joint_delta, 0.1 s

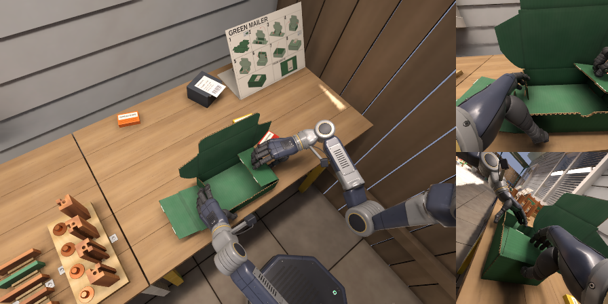R joints -14 22 34 81 54 -89 -79, 520 -88 86, 22 45 -86, 36 78 50, 58, tips 15 11 125, 21 86 126, 4 83 125, -13 82 122, -28 84 109. L joints 32 2 -30 94 37 -44 0, 529 104 46, 26 -57 -78, -97 -12 -23, 96, tips 15 20 118, 25 -118 117, 2 -118 119, -12 -110 120, -28 -108 100. Torso joints 622. Base. Camera 330 335 896, 33 -39 -86, -67 -74 7

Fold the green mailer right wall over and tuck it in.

R506529467491431472519483t501507500i499498500m500497500r500498500l500499500 L498506499493498492508500t500500500i497504502m502502501r500499500l500500500 B500500500
